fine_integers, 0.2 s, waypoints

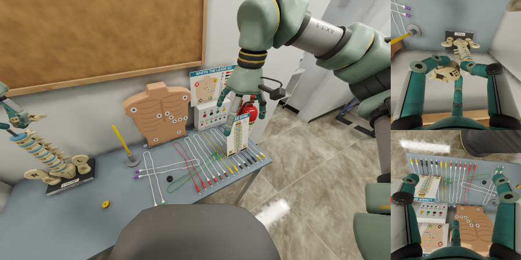R 432 -133 1180, 0 0 -100, 0 100 0, 142, tips 0 -82 147, 71 41 147, -71 41 147. L 420 546 1172, 3 12 -99, -87 49 4, 31, tips 0 18 142, 25 -7 145, -25 -7 145. Base. Camera 108 0 1430, 72 -1 -69, -2 -100 0
43218,-13337,117992,2,-31392,18,14210,0,-8187,14666,7076,4085,14671,-7072,4081,14673,41964,54575,117200,-15323,26422,1416,3083,0,1817,14178,2529,-672,14468,-2496,-694,14451,0,0,0

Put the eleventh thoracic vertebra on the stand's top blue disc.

43205,-13338,118013,4,-31397,28,14210,0,-8180,14669,7068,4080,14675,-7068,4079,14675,42148,56708,117966,-20787,22135,1104,1583,0,1660,14183,780,-474,13819,-743,-442,13803,-7,10,2
